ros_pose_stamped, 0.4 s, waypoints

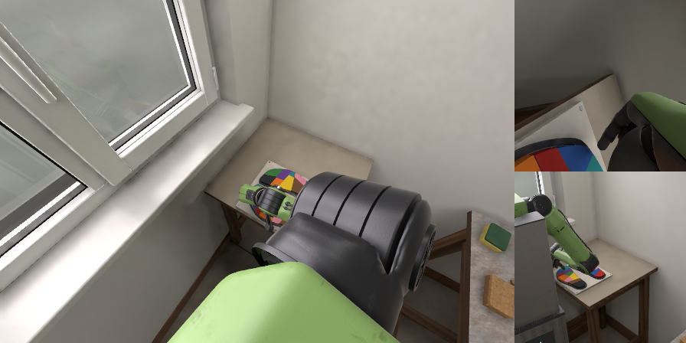R 348 -327 53, 13 -53 -84, 91 40 -11, 28, tips 15 17 124, 15 77 126, 7 43 74, -10 40 66. Base. Head -49 56. Camera 98 -54 764, 37 -43 -82, -75 -66 0
pose: {position: {x: 0.3479, y: -0.3267, z: 0.0529}, orientation: {x: 0.509, y: 0.813, z: -0.197, w: 0.203}}
gripper: {position: 0.0277}
thumb: {thumb_x: 0.0145, thumb_y: 0.0171, thumb_z: 0.1243}
index: {index_x: 0.0153, index_y: 0.0765, index_z: 0.1259}
middle: {middle_x: 0.0066, middle_y: 0.0432, middle_z: 0.0737}
ring: {ring_x: -0.0099, ring_y: 0.0403, ring_z: 0.0656}
base: {forward: 0.0000, left: 0.0000, turn_left: 0.000}
head: {pan: -0.851, tilt: 0.969}

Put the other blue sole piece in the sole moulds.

pose: {position: {x: 0.3394, y: -0.3696, z: 0.1126}, orientation: {x: 0.514, y: 0.807, z: -0.184, w: 0.227}}
gripper: {position: 0.0367}
thumb: {thumb_x: 0.0147, thumb_y: 0.0136, thumb_z: 0.1243}
index: {index_x: 0.0143, index_y: 0.0802, index_z: 0.1256}
middle: {middle_x: 0.0066, middle_y: 0.0432, middle_z: 0.0738}
ring: {ring_x: -0.0099, ring_y: 0.0403, ring_z: 0.0654}
